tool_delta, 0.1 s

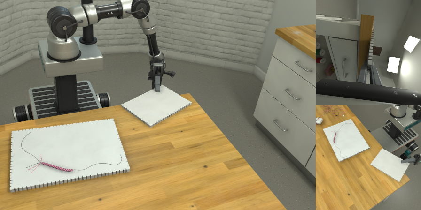R 76 899 1349, 1 0 -100, 0 -100 0, 10. Camera 904, 5 59 81, 100 -9 0

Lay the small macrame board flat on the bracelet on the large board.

R500508500500500500490
